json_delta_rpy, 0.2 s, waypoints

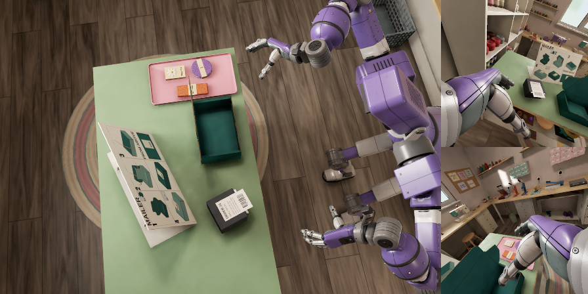R 526 -315 1151, 78 11 -61, 11 -99 -4, 96, tips 15 -12 123, 21 106 124, 4 106 125, -13 107 122. L 460 236 1058, 22 -70 -68, -88 -45 17, 96, tips 15 12 123, 21 -106 124, 4 -106 125, -13 -107 122. Base. Camera 797 444 2435, -6 -35 -93, -97 22 -2

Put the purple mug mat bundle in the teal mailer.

{"right": {"position": {"x": 1.0, "y": -0.7, "z": -0.8}, "rotation": {"roll": 0.0, "pitch": 0.1, "yaw": 0.0}}, "left": {"position": {"x": 0.9, "y": -0.7, "z": -0.3}, "rotation": {"roll": 0.1, "pitch": 0.1, "yaw": 0.0}}, "base": {"forward": 7.8, "left": -19.4, "turn_left": 0.5}}
